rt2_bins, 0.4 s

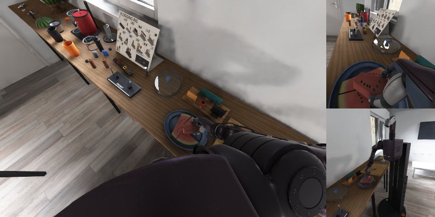R 255 -241 104, 9 48 -87, 98 -19 0, 25, tips 14 13 104, 12 65 105, 5 38 53, -8 36 47, -18 35 43. Base. Head -19 61. Camera 111 -25 690, 46 -15 -88, -33 -95 0

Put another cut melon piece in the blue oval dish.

0 138 108 119 128 128 199 223 127 128 128 128 128 128 128 128 128 128 128 128 128 128 128 128 128 128 128 128
